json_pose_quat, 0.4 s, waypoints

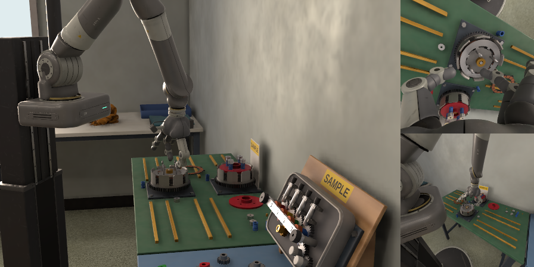R 401 166 125, -10 9 -99, -72 68 13, 52, tips 0 -36 162, 30 124 157, 0 39 168, -30 124 157. Base. Camera 1012 -1365 594, -31 93 -22, 95 32 -1
{"arm": {"position": [0.401, 0.166, 0.125], "rotation": [0.025, 0.394, -0.917, -0.062], "gripper": 0.052, "thumb": [0.000, -0.036, 0.162], "index": [0.030, 0.124, 0.157], "middle": [0.000, 0.039, 0.168], "ring": [-0.030, 0.124, 0.157]}, "base": [0.000, 0.000, 0.000]}

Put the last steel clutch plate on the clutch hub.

{"arm": {"position": [0.355, 0.219, 0.144], "rotation": [0.013, 0.236, -0.969, -0.067], "gripper": 0.088, "thumb": [0.000, -0.058, 0.176], "middle": [0.000, 0.055, 0.178]}}
